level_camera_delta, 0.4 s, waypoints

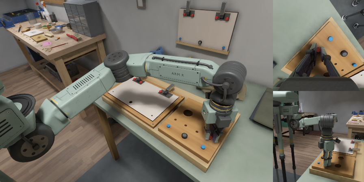R 216 493 343, -1 100 0, -100 -1 -1, 11. Base. Camera 571, -6 62 79, 100 10 0

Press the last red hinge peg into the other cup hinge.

R500475501500500500495
